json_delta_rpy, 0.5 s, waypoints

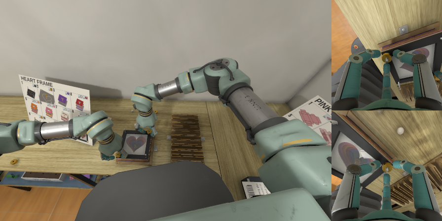R 476 8 73, -1 0 -100, 3 -100 0, 34, tips 0 -25 146, 22 13 146, -21 12 146. L 380 161 70, 0 0 -100, 100 -6 0, 34, tips 0 25 147, 22 -12 146, -22 -13 147. Base. Camera 103 -12 667, 63 -11 -77, -17 -98 0

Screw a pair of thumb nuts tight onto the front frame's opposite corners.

{"right": {"rotation": {"roll": 0.3, "pitch": -0.1, "yaw": 78.3}, "thumb": {"thumb_x": 0.0, "thumb_y": 0.8, "thumb_z": 0.0}, "index": {"index_x": -0.3, "index_y": -0.1, "index_z": -0.1}, "middle": {"middle_x": 0.0, "middle_y": -0.1, "middle_z": -0.1}}, "left": {"position": {"x": -0.4, "y": 0.0, "z": -0.2}, "rotation": {"roll": 0.1, "pitch": 0.0, "yaw": 78.9}, "thumb": {"thumb_x": 0.0, "thumb_y": -0.5, "thumb_z": -0.5}, "index": {"index_x": -0.3, "index_y": 0.4, "index_z": 0.0}, "middle": {"middle_x": -0.1, "middle_y": -0.1, "middle_z": -0.1}}, "base": {"forward": 0.1, "left": -0.1, "turn_left": 0.0}}
